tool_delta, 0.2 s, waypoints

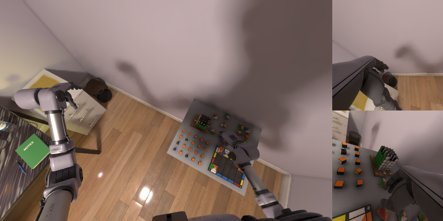R 377 884 128, -2 100 0, -32 -1 95, 23, tips 15 28 124, 22 66 126, 5 66 125, -11 40 66, -27 38 59. L -481 608 313, 0 100 0, 14 0 -99, 96, tips 15 12 123, 26 -105 124, 5 -106 125, -16 -106 122, -40 -102 103. Base. Camera 946, 0 93 36, 100 0 0

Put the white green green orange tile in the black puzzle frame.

R503547504500499532501t500500500i500500500m500500500r500500500l500501499 L500500500500500500500
